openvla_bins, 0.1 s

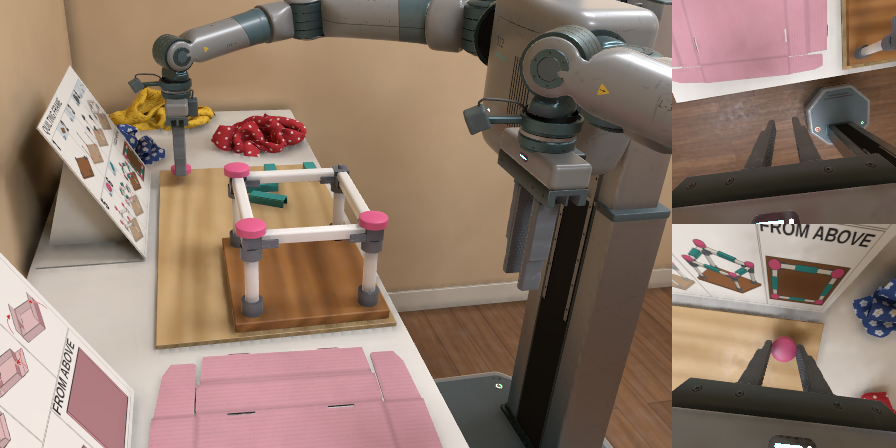R -356 -133 1556, -4 89 45, -19 -45 87, 45. L 229 58 838, -4 89 45, -20 -45 87, 31. Base. Camera 640, 4 -89 -45

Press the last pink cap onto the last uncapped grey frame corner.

143 127 114 128 128 128 70 128 128 128 128 128 128 61 128 128 128
